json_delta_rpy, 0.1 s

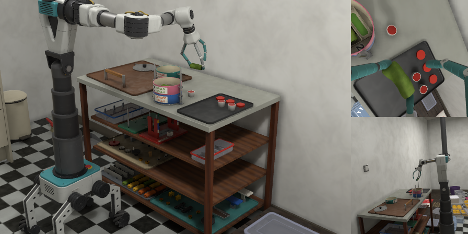R 466 -559 230, 39 -1 -92, 44 -88 20, 76, tips 0 -45 200, 37 21 199, -39 24 200. Base. Camera -1514 -2126 995, 69 61 -39, 66 -75 0

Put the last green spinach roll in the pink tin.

{"arm": {"position": {"x": 0.3, "y": 27.0, "z": 6.0}, "rotation": {"roll": -0.2, "pitch": 0.0, "yaw": 0.6}, "grip": 0.41}}
